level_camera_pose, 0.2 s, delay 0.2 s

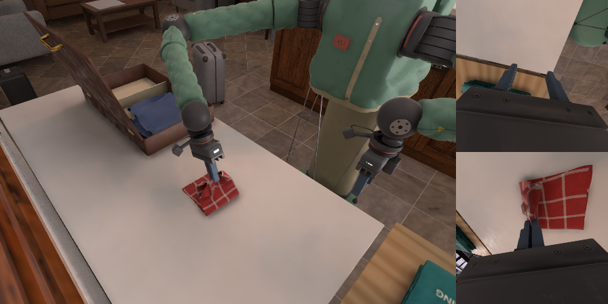R -34 646 595, 25 93 -29, -61 38 69, 3. L 363 547 482, -6 100 -5, 73 7 68, 59. Base. Camera 736, 1 67 74, 100 -1 0
R492662399525593471439538569003 L591637370494600495573507568059 B500500500

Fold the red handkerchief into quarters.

R486666405533587462443550565000
